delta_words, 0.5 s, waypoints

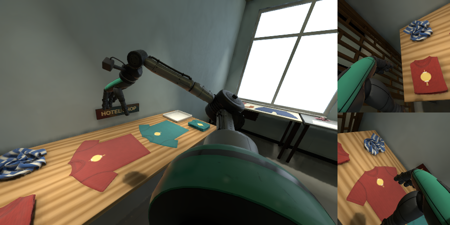R -203 163 434, 0 100 0, -91 0 41, 96, tips 15 -12 123, 21 106 124, 4 106 125, -13 107 122, -28 104 102. L -436 204 102, 0 100 1, 91 0 -41, 96, tips 15 12 123, 21 -106 124, 4 -106 125, -13 -107 122, -28 -104 102. Base. Head -66 18. Camera 1372, 3 34 94, 100 -8 0

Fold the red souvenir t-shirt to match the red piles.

R down 2 away 5 tipaway 0 L right 1 away 4 tipaway 0 B557390427
